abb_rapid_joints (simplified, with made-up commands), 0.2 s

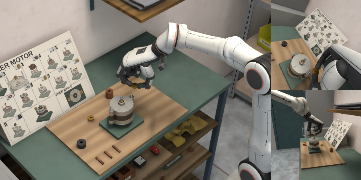R joints 18 6 105 21 50 -72, 633 -75 175, 1 0 -100, 93 36 1, 8, tips 25 46 154, 25 87 156, 9 64 89, -15 61 80, -31 60 72. Torso joints 411. Camera -165 944 1325, 46 -59 -67, -78 -63 2
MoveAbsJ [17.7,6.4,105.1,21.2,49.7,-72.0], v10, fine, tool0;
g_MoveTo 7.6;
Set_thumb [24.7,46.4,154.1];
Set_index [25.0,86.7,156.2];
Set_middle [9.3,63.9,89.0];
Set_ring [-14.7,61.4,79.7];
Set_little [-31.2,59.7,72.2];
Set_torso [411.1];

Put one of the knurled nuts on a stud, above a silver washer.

MoveAbsJ [18.0,8.9,102.3,22.1,53.3,-78.6], v60, fine, tool0;
g_MoveTo 0.0;
Set_thumb [25.2,52.0,151.5];
Set_index [26.1,80.6,153.8];
Set_middle [9.3,64.0,88.9];
Set_ring [-14.6,61.1,79.8];
Set_little [-30.4,59.3,72.6];
